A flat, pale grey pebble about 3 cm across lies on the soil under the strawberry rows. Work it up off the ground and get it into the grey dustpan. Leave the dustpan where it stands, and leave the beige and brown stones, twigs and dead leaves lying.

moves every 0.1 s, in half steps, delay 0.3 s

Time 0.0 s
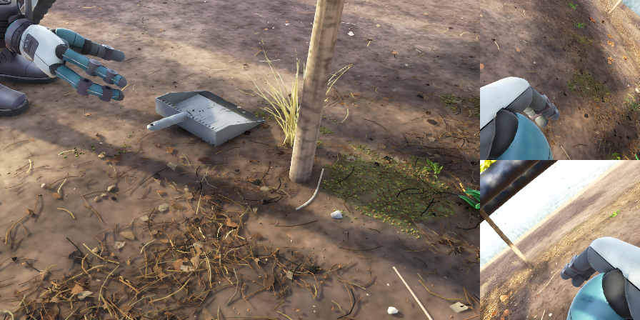C535 R448603463593534514517494402119t521486652i530630654m506630655e286553489 L533594627536548420423466445119t521513652i530370654m506370654e384598674

hold
R500504500e504492480 L500504500e500508485
R500514500e509488458 L500514500e498520463
R500524500e513490452 L502524499e496526449
R500524500e513496465 L500524500e495524452
R500514500e508496479 L500512500e496514462
Le497506479
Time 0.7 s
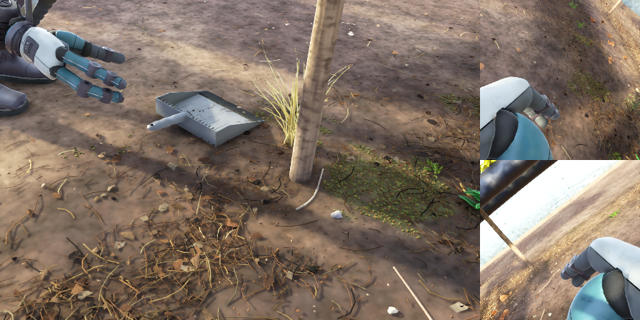C535 R448604463593534514517494402119t521486652i530630654m506630655e287552485 L533596627536548420423466445119t521513652i530370654m506370654e383600670

L500500500
hold
hold
R513498500500492500500
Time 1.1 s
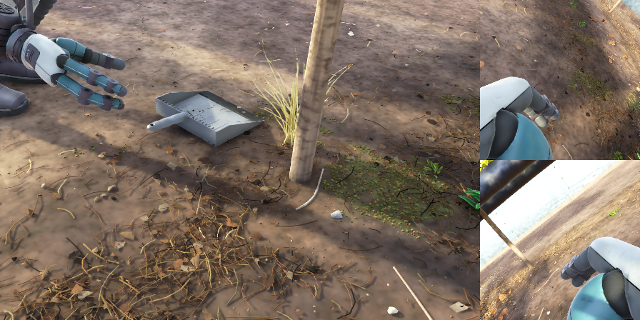C535 R448607463593534514517494402119t521486652i530630654m506630655e288551480 L533599627536548420423466445119t521513652i530370654m506370654e383603663

R530498499501482502500
R549500497500472504500
R561502498498466505500
R568506499499464507500
R570510498499464507500
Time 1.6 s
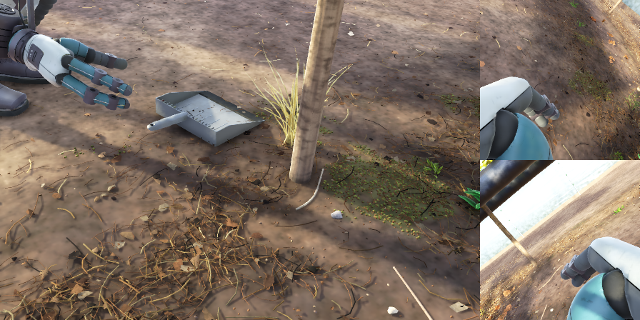C535 R452607463591534521525494403119t521486652i530630654m506630655e292549473 L533599627536548420424466445119t521513652i530370654m506370654e383603663

R570516498498464510500
R570520498495462509500
R572522499495462509500
R573528501494464511500
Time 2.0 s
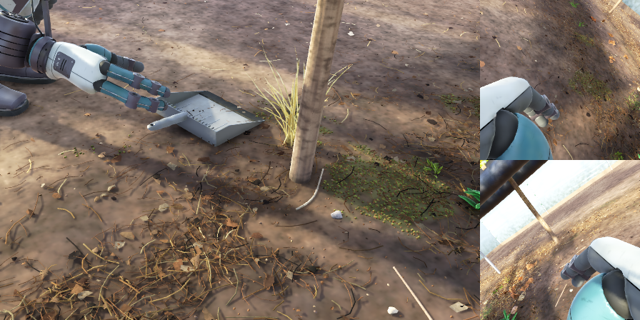C535 R465609464582538543548495412119t521486652i530630654m506630655e306547459 L533599627536548420424466445119t521513652i530370654m506370654e383603663

R575530500492466512500
R575532500490466511500e592524470
R573536501488466512500e598526474
R576538502486466513500e606514468
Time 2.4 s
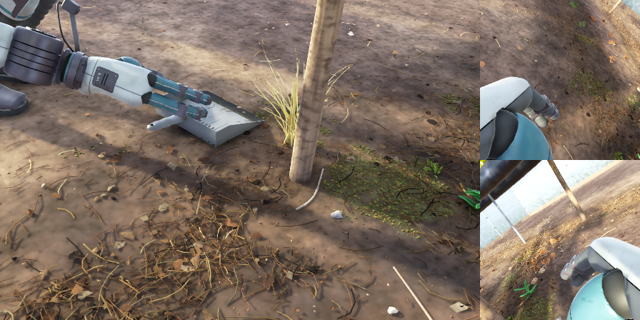C535 R479614465566545561569497428119t521486652i530630654m506630655e321554454 L533599627536548420424466445119t521513652i530370654m506370654e383603663

R576542502484468514500e610512471
R577542504482468513500e616508475
R577542504479470512500e617508481
R579544503479470512500e618508489
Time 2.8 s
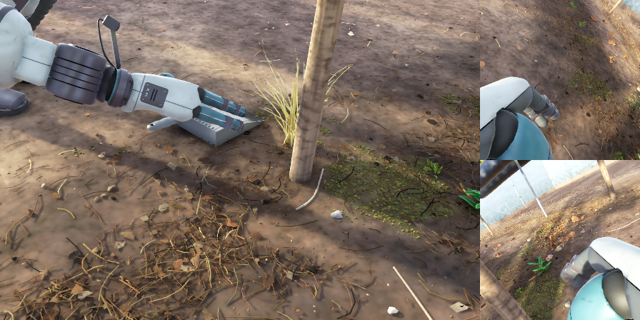C535 R493621466546554570585498447119t521486652i530630654m506630655e341559450 L533599627536548420424466445119t521513652i530370654m506370654e383603663

R578548506477472513500e616510499
R578548506475474512500
R577548508472476511500
R574550507469478510500
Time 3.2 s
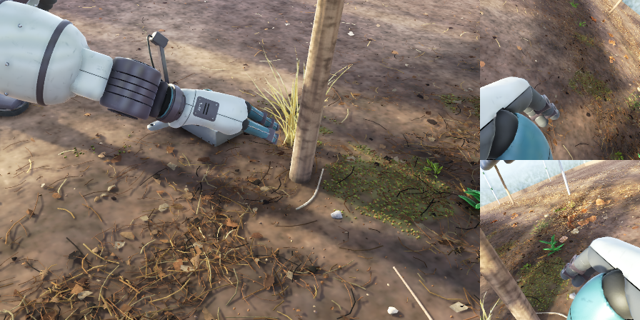C535 R508631467525566571594500466119t521486652i530630654m506630655e365562448 L533599627536548420424466445119t521513652i530370654m506370654e383603663

R573552510467480509500
R570554509466480507500
R571554511465482505500
R569554510465484505500
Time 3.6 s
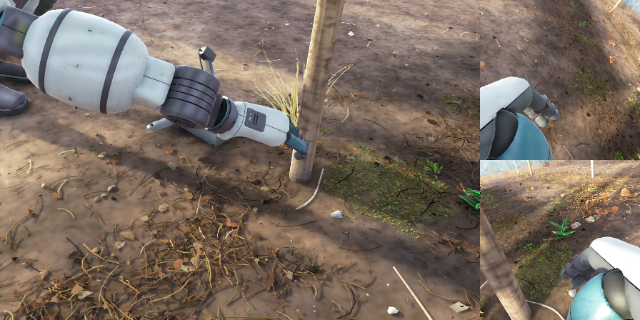C535 R522642468508580560598503483119t521486652i530630654m506630654e388565452 L533599627536548420424466445119t521513652i530370654m506370654e383603663

R565554512462486504500
R562556511462488504500
R559560512461490502500
R556558511461492502500
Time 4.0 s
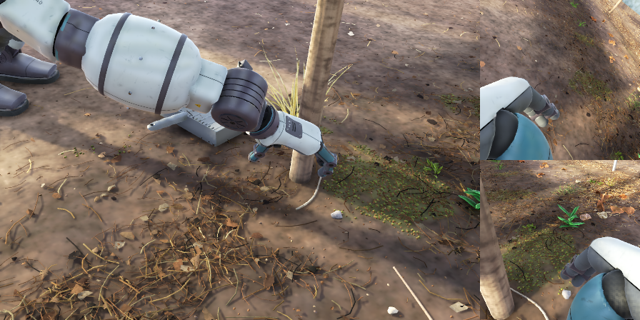C535 R536653469498591541600505495119t521486652i530630654m506630654e407566460 L533599627536548420424466445119t521513652i530370654m506370654e383603663

R547554511464494499500
R540546510469496499500
R528540507473498499500
R523528507480498500500 L500500500
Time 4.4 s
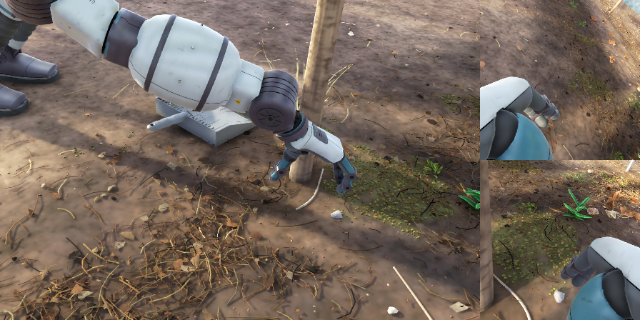C535 R547665470493598517600507500119t521486652i530630654m506630654e423566470 L533599627536548420424466445119t521513652i530370654m506370654e383603663

R511518504
Re505494502
R498502501499500498500
hold
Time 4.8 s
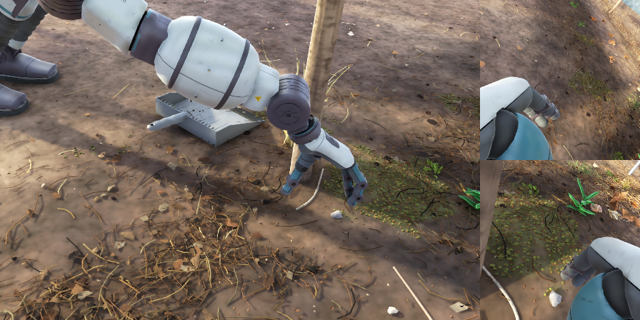C535 R553672470492600501600508501119t521486652i530630654m506630654e430566477 L533599627536548420424466445119t521513652i530370654m506370654e383603663

hold
hold
hold
hold
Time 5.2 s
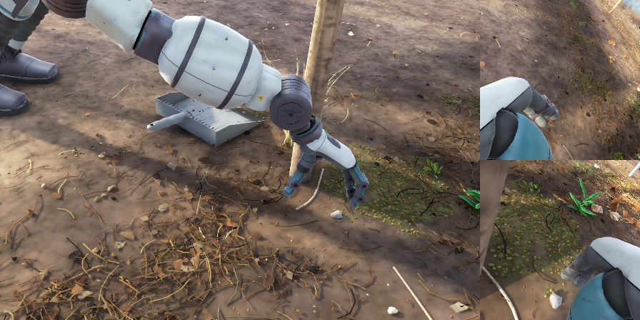C535 R553673471493600500600507501119t521486652i530630654m506630654e430566476 L533599627536548420424466445119t521513652i530370654m506370654e383603663

R499500498
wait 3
R503520497500496500500
R504540494500494500500
R505548496500494500500
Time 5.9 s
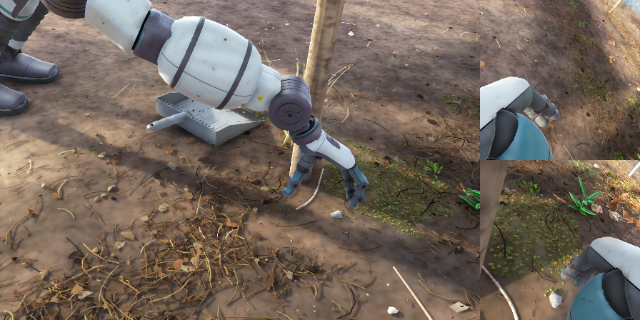C535 R553673470493600500600507501119t521486652i530630654m506630654e430566476 L533599627536548420423466445119t521513652i530370654m506370654e383603663

R503540497
R502528499
R500522500 L500500500
R500512500
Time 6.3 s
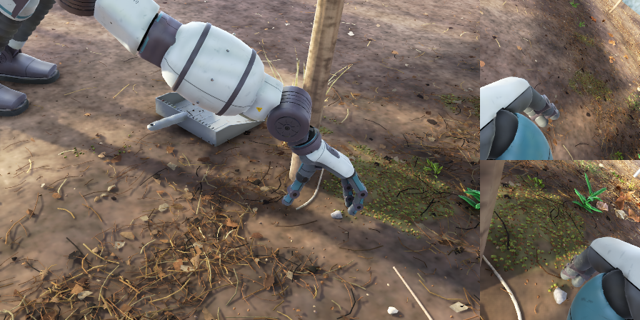C535 R554680470493600500600507505119t521486652i530630654m506630654e436566483 L533599627536548420424466445119t521513652i530370654m506370654e383603663

R500508500498500501500
hold
R498506501m499502500
Rm499503500
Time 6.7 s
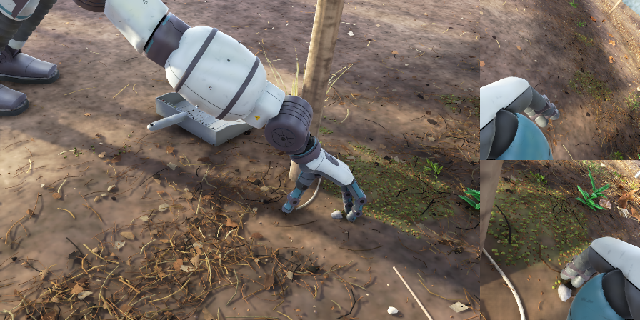C535 R554683469494600500600506505119t521486652i530630654m506629654e438567486 L533598627536548420423466445119t521513652i530370654m506370654e383603663

Rm499504500
R492504497
R480502496
R466502494m498504500
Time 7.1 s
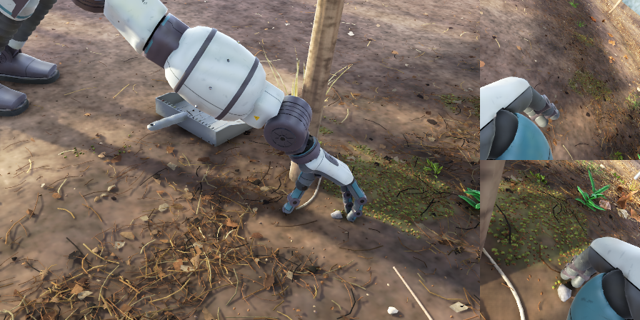C535 R554683469494600499600506505119t521486652i530630654m506628654e438567486 L533598627536548420423466445119t521513652i530370654m506370654e383603663

R454502491m499500501
R447502490m499498501
R442502489m500496501
R442504489m500495501
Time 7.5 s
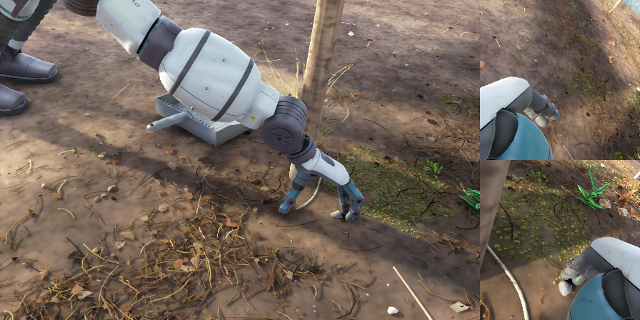C535 R551683469494600499600506505119t521486652i530630654m506634654e433568482 L533599627536548420423466445119t521513652i530370654m506370654e383603663

R442504489m500495501e442502456
R447504491m500495501
R456504492m501494501
R474500497
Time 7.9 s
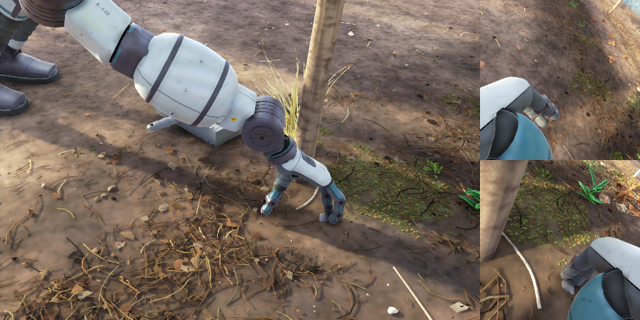C535 R539683467494600499600506505119t521486652i530630654m505634654e417570471 L533598627536548420423466445119t521513652i530370654m506370654e383603663

R495494498m501494500
R510484502502504504500m500495500
R518474501502508504500m500499500
R523470494501512502500m500502500
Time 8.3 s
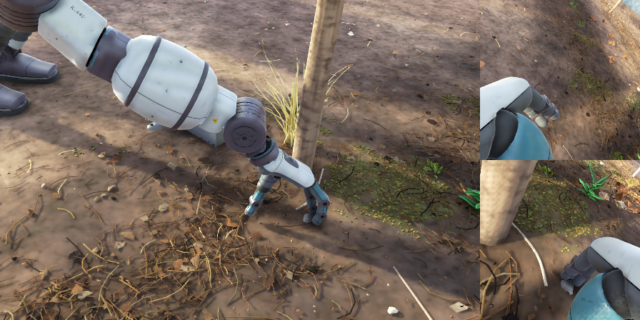C535 R533683465494600499600506505119t521486652i530630654m506630655e412570467 L533598627536548420423466445119t521513652i530370654m506370654e383603663

R535474486499514503500m500503500
R538482482499514503500
R536490483499514503500
R523498487499510503500
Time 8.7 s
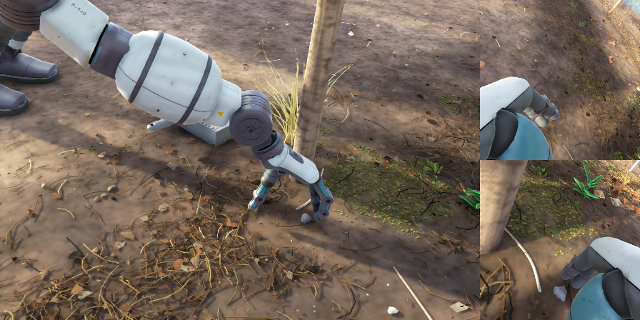C535 R536678464492600500600508499119t521486652i530630654m506628655e415569468 L533598627536548420423466445119t521513652i530370654m506370654e383603663

R514500498
hold
hold
hold
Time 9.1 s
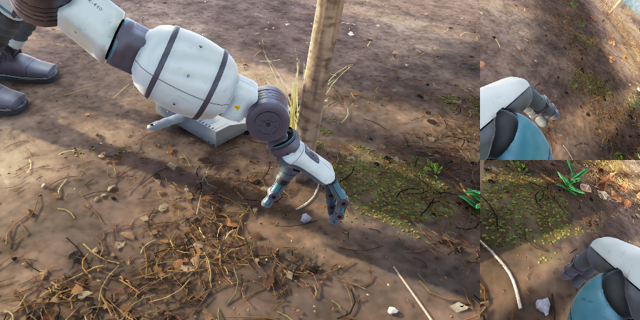C535 R542676462490600501599510491119t521486652i530630654m506630655e421568471 L533599627536548420424466445119t521513652i530370654m506370654e383603663

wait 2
Rm500499500
Ri497500500m500482499
Ri494500499m500446483
Ri493500499m502432455
Ri495501499m503452446
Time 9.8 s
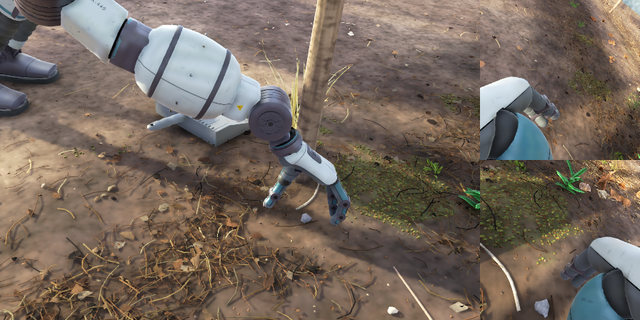C535 R542676462490600501599510491119t521486652i530630654m506629655e421568471 L533599627536548420424466445119t521513652i530370654m506370654e383603663

Rm502480463
hold
Rm500498492
hold
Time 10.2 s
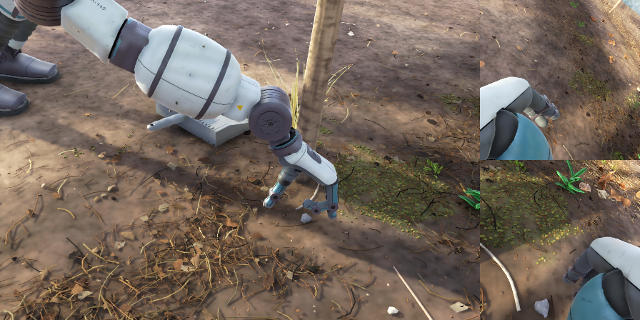C535 R542676462490600501599510491085t521486652i522626654m508557605e421568471 L533599627536548420424466445119t521513652i530370654m506370654e383603663

R500500500500498500500t500503501i499496501
R503504501500496500500t500506501i500493501
R504506500500494500500t500509501i500490500
R505508502500494500500t500510500i500492499
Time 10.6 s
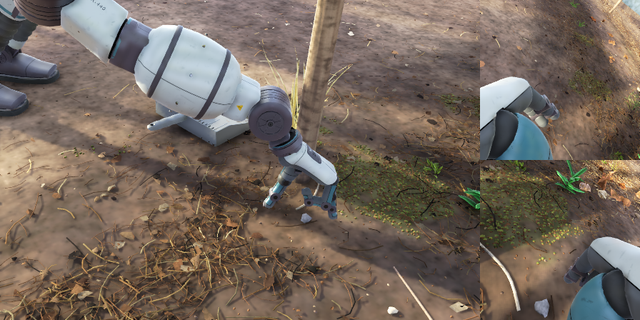C535 R542676462490600501599510491084t521486652i522627654m508554594e421568471 L533599627536548420424466445119t521513652i530370654m506370654e383603663

R503506503500494500500t500511500i500494498
R502508504500494500500t500511500i500495499
R503508503500494500500t500511500i500493500
R503508503500494500500t500509499i500491496
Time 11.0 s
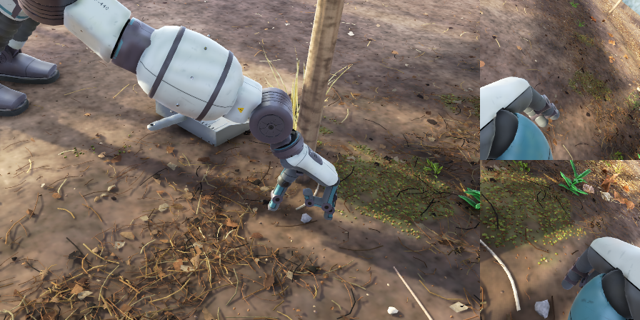C535 R543677462490600500599510495066t522498653i522613655m508554593e423568472 L533599627536548420424466445119t521513652i530370654m506370654e383603663

R505508502500492500500t500510494i500489490
R505506502500492500500t502511486i502490485
R505506502500494500500t502511482i503491485
R503506503500494500500i502497492
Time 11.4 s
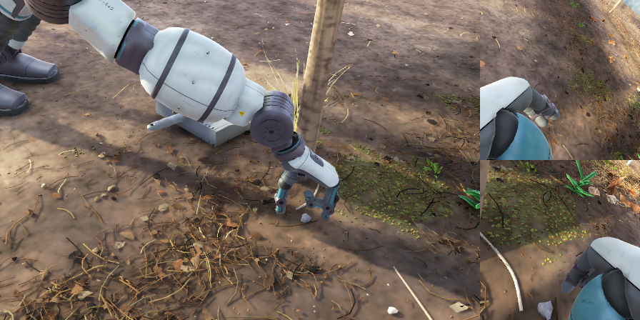C535 R544679462490600500600510499047t522511653i522602652m508554593e425568474 L533599627536548420424466445119t521513652i530370654m506370654e383603663

R503508503500494500500t500506493i501497496
R503508501500494500500t500505498i499500501
R504508500500494500500t500508498i500496500m500500497
R504508500500492500500t500499500i500498500m501500500
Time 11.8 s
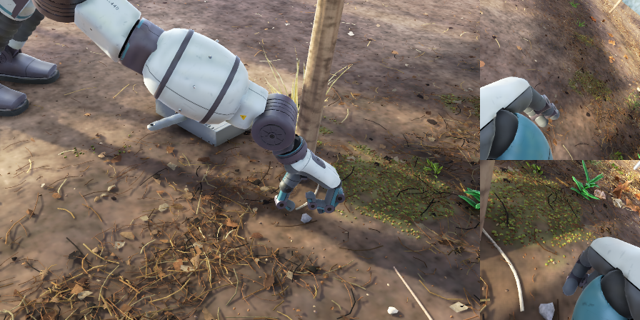C535 R545680463490600499599510504029t524524634i525592636m508554593e427568476 L533599627536548420424466445119t521513652i530370654m506370654e383603663

R506506504500492500500t500499500i500501500m500500501
R503506503500494500500i500499499
R503508501500496500500
R500512500
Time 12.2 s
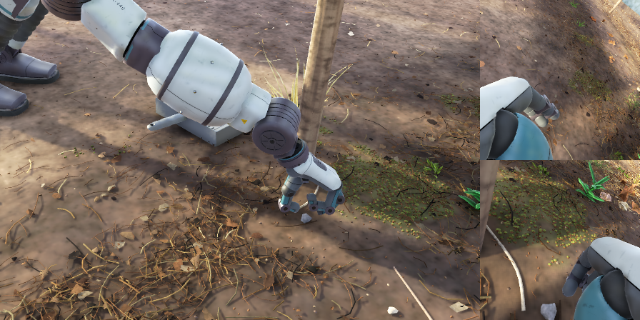C535 R546682463490600499599510509023t524529633i525589636m509554592e430568478 L533599627536548420424466445119t521513652i530370654m506370654e383603663

R500514500
R500514500
R500514500
R500514500
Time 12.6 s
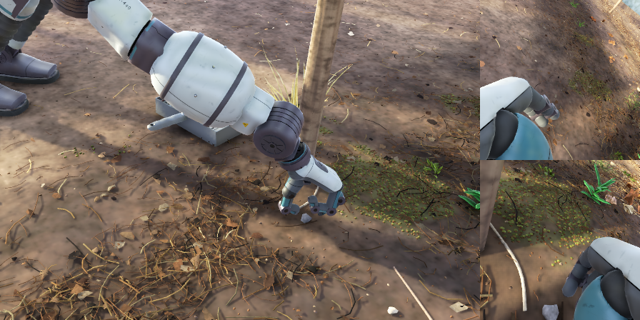C535 R546684463490600499599510511023t524528633i525589635m508554593e433568481 L533599627536548420424466445119t521513652i530370654m506370654e383603663

R502514499
R503514501
R502514499
R500514500
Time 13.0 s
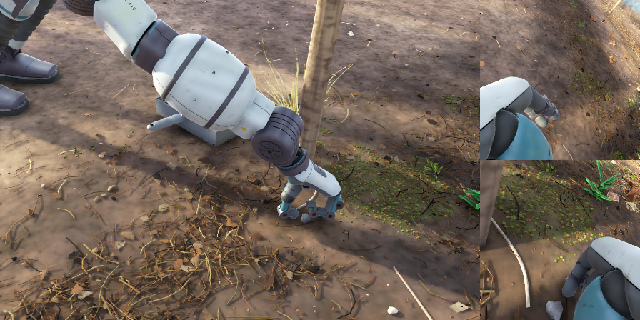C535 R546687463490600499599510511023t524528633i525589635m508554593e436567484 L533599627536548420424466445119t521513652i530370654m506370654e383603663

R498510501
hold
Ri499502501
Ri499502502
